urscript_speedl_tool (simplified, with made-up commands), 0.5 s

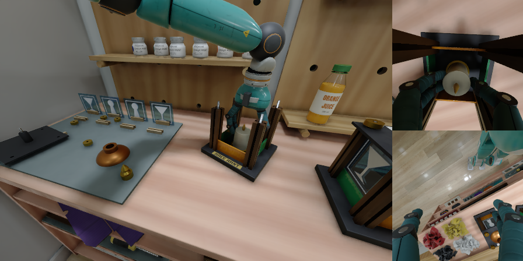R 345 -70 -206, 0 100 0, -71 0 71, 126, tips 0 -75 146, 12 74 147, -12 74 147. L 145 238 371, -2 100 4, 73 4 -68, 40, tips 0 29 145, 12 -29 147, -12 -29 146. Base. Head 45 32. Camera 316, 0 53 85, 100 0 0

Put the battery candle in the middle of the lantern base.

right: speedl(in_tool([0.000, 0.000, 0.000, 0.00, 0.00, 0.00]), a=5)
right: rq_move(0)
right: set_thumb([0.000, 0.000, 0.000])
right: set_index([0.000, 0.000, 0.000])
right: set_middle([0.000, 0.000, 0.000])
left: speedl(in_tool([0.000, 0.000, 0.003, 0.00, 0.00, 0.00]), a=5)
left: rq_move(135)
left: set_thumb([0.000, 0.046, 0.008])
left: set_index([0.000, -0.040, 0.005])
left: set_middle([0.000, -0.040, 0.006])
set_base([0.000, 0.000, 0.000])
set_head([0.00, 0.00])
